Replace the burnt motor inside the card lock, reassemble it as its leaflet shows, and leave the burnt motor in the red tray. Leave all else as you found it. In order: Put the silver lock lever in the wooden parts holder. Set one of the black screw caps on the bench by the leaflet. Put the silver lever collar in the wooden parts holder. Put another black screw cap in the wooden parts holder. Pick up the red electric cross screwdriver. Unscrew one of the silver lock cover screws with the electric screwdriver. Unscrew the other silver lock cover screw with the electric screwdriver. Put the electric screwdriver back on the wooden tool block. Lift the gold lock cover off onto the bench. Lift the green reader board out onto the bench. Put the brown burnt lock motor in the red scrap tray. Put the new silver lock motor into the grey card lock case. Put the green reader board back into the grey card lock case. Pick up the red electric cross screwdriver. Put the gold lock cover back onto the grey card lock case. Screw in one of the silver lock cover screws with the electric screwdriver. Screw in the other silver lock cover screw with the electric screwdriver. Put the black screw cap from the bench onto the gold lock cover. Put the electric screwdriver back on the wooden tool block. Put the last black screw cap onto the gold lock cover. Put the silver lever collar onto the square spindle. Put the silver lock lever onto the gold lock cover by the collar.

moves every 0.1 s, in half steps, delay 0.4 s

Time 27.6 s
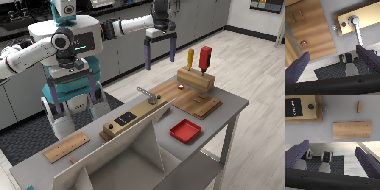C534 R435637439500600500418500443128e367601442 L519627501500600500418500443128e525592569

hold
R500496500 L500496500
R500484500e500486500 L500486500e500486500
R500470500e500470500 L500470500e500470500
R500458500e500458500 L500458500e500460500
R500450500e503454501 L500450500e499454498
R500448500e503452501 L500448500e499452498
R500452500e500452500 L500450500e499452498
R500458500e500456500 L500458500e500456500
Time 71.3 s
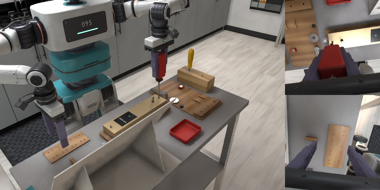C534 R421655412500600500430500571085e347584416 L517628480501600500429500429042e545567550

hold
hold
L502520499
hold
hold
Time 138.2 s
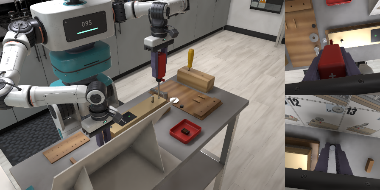C534 R463673413500600500429500429016e388605412 L517628481501600499429500429042e545570550

hold
hold
L499516498
hold
hold
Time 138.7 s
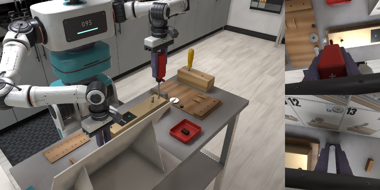C534 R463673413500600500429500429016e388605412 L517628481501600499430499429042e545570550

hold
hold
hold
R501504497
R503504497
hold
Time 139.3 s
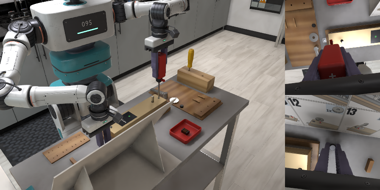C534 R463673413500600500429500429016e388605412 L517628481501600499431500428042e545570550

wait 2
R502490499 L499512498500502500500
R502474499 L499508498500500500500
R501444504 L500504500500498500500
R503426514 L500498500500496500500
R511430545 L500490500
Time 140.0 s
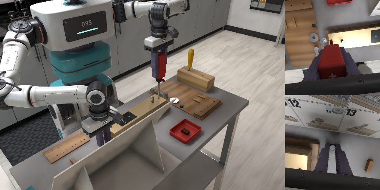C534 R463672412500600500429500429016e388604412 L517628481501600499431500428042e545570550

R517446575 L502480499
R519464578 L508470505500494500500
R514480565 L516472513500488500500
R509502540 L529482525500478500500
R504520516 L541492536500470500500
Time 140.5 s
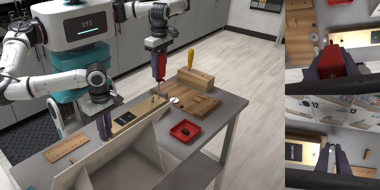C534 R465656421500600500429500429016e391598411 L517626481501600499432500427042e545570550

R501518504 L545500541500466500500
L547500540500466500500
L547500540500464500500e502502551
L547498540500464500500e499498549
L547498540500466500500
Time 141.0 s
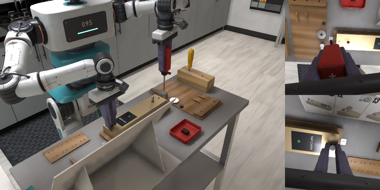C534 R467656431500600500429500429016e395599412 L526623488501600499450500413042e546569559

L547498540502466499500
L547500540502464499500
L547500540500464500500
L547498540500466500500
L547498540502466499500
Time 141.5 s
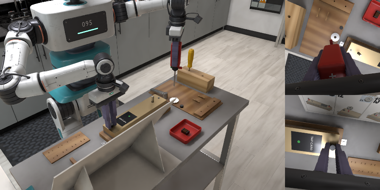C534 R468656431500600500429500429016e395599412 L539623499501600499481500402042e546570573

L547498540501466497500
L547500540499466498500
L545498541500464500500
L547498540500464500500
L546498538500466500500
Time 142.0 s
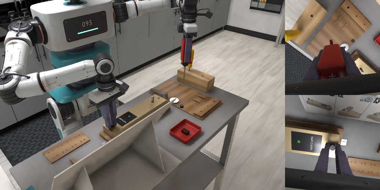C534 R468656431500600500429500429016e395599412 L552623510501600500515500401042e545573583

L546500538500466500500
L547498540502464499500
L547498540501464497500
L542498538499468498500
L538498533500472500500e493496515
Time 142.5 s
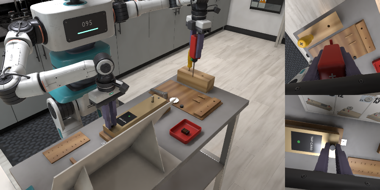C534 R468656431500600500429500429016e395599412 L565623521500600500546500411042e543575590

L528498524500480500500
L515498511501488497500
L507498506
L501498502500500500500
hold
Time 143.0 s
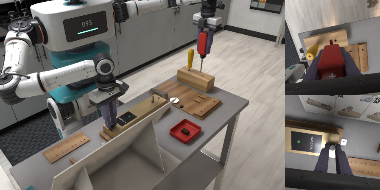C534 R468656431500600500429500429016e395599412 L575623530500600500569500428042e542575594

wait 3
R498500501
hold
R498500501
hold
hold
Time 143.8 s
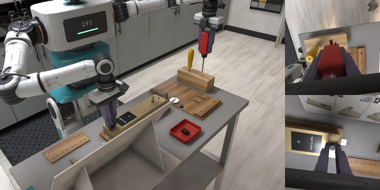C534 R468656431500600500429500429016e395599412 L576623531501600501570500429042e541575595

R498502501 L500498489
R499506503 L501498480
R498512501 L501504480
R498514501 L501510487500498500500
R500514500 L502514493
R500518500 L500520496
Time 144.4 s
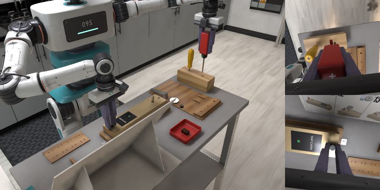C534 R467656431500600500429500429016e395600412 L576623529501600501570500429042e542575593

L499536498
L500550500
R500512500 L502556499
R500508500 L502552499
R500504500 L502536499
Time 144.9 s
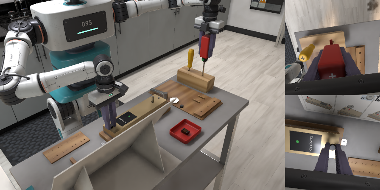C534 R467658431500600500429500429016e395600413 L576629527501600501571500430042e543576592

R500500500 L500522500500500500514
L500510500500500500500
hold
hold
hold
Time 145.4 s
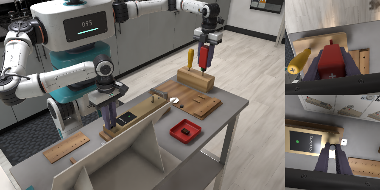C534 R467658431500600500429500429016e395600412 L577641527501600500571500430042e542579593

hold
hold
R500500500500500500515
R500500500500500500512
hold
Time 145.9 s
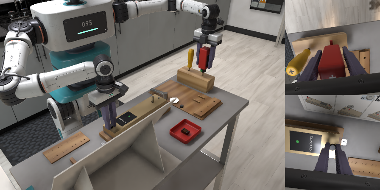C534 R467658431500600500429500429016e395600412 L577641527501600500571500430056e542579593

hold
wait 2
R500494500 L500494500
R500484500 L500482500
R493472498 L499460498
R482458496 L499438498
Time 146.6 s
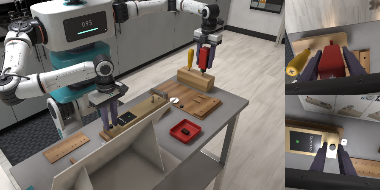C534 R467658431500600500429500429028e395600412 L577641527501600500571500430056e542579593

R459454492500500500512 L500422500
R431462487e434464484 L500416500
R415468483e418456486 L497416497500502500500
R410468483e407466492 L492416490500504500500
R415472483 L479444472502512499472e506472470
